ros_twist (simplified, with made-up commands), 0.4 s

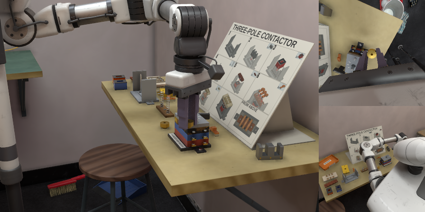R 410 -536 91, 0 0 -100, -98 -19 0, 25. Base. Camera -180 -1173 424, 59 74 -32, 78 -62 0

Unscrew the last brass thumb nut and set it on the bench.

twist: {linear: {x: -0.012, y: -0.006, z: -0.064}, angular: {x: 0.01, y: -0.01, z: -1.91}}
gripper: {position: 0.014}
cmd_vel: {linear: {x: 0.000, y: 0.000}, angular: {z: 0.000}}
